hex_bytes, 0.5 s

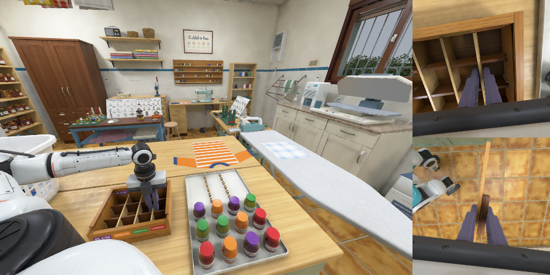R 402 246 -119, 0 100 0, 100 0 2, 19. L -215 499 394, 0 100 0, 98 0 19, 12. Base. Head 46 25. Camera 542, 0 42 91, 100 0 0

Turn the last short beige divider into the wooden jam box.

800800800800800800FFF8007FF70B800800800D88800800800800800
